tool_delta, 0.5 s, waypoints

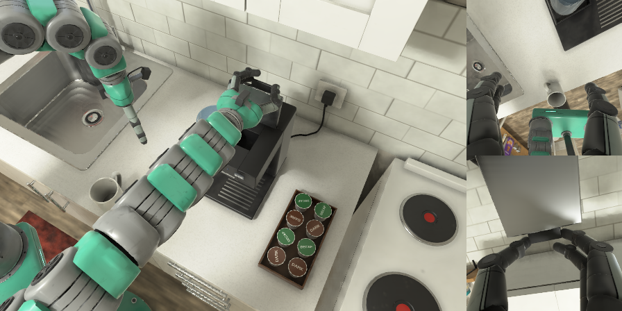R 56 561 534, 47 22 85, -84 -16 51, 38, tips 0 -29 145, 12 32 147, -12 21 145. L -272 692 543, 0 100 0, 51 0 -86, 126, tips 0 75 145, 12 -74 147, -12 -74 147. Camera 943, -1 85 53, 100 2 0

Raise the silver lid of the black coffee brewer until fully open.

R499501505500499500485t500505499i500494499m500500500 L500500500500500500500
